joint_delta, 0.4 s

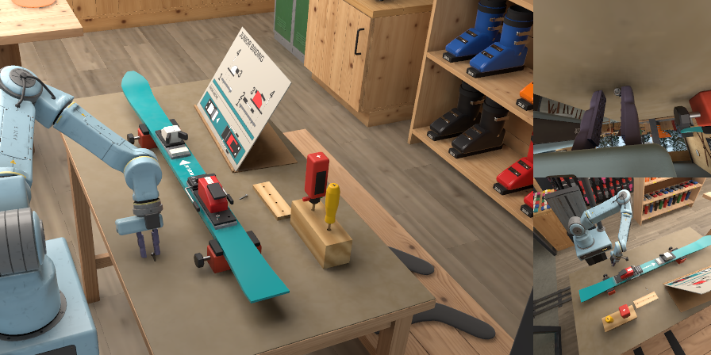R joints 96 -71 115 127 -106 -54 -95, 373 151 15, -2 -45 -89, 100 -4 0, 21. Torso joints 568. Base. Camera 38 -1106 1069, 37 75 -55, 91 -41 5

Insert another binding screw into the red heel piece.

R501499501499501498505479 B500500500
